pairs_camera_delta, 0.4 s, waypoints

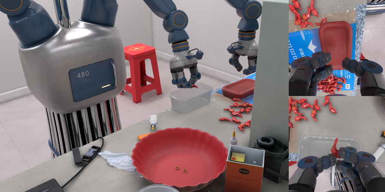R 153 -42 1058, 22 97 10, -81 24 -54, 0, tips 0 -12 108, 16 11 112, -15 8 110. L 374 -102 1139, 6 91 42, -59 -31 75, 18, tips 0 21 108, 15 -20 109, -15 -19 109. Camera 519, -7 -90 -43

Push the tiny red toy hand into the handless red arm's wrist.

R: position x=-32 y=-2 z=-38 rotation rx=-5.2 ry=+2.3 rz=-13.5 thumb thumb_x=+0 thumb_y=+2 thumb_z=-1 index index_x=-2 index_y=-4 index_z=-3 middle middle_x=+0 middle_y=+0 middle_z=+0 | L: position x=-43 y=-3 z=-49 rotation rx=-15.0 ry=+6.7 rz=+14.6 grip=-1 thumb thumb_x=+0 thumb_y=-1 thumb_z=+0 index index_x=+0 index_y=+0 index_z=+0 middle middle_x=+0 middle_y=+0 middle_z=+0
